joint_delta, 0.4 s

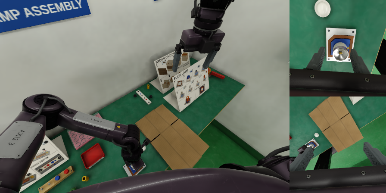R joints -21 146 40 105 -77 50 142, 445 -236 528, 0 0 -100, 0 -100 0, 110. L joints 74 11 -121 111 -63 -26 126, 249 21 83, 0 0 -100, -89 -47 0, 54. Torso joints 876. Base. Camera 130 -13 781, 62 -10 -78, -16 -99 0

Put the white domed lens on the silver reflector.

R501501500499499502499500 L513441533353503588426500 T499 B500500500
